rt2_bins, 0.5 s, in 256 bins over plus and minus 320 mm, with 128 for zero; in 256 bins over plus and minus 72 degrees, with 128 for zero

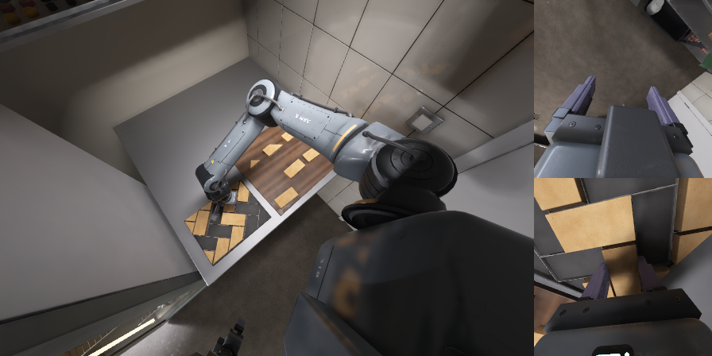R 434 -168 32, 0 0 -100, 94 35 0, 51. L 170 250 37, 0 0 -100, 0 -100 0, 94. Base. Head -64 67. Camera 185 -52 841, 17 -35 -92, -90 -43 0

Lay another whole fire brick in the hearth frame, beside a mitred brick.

0 128 128 127 128 128 128 69 128 128 128 128 128 128 0 128 128 128 128 128
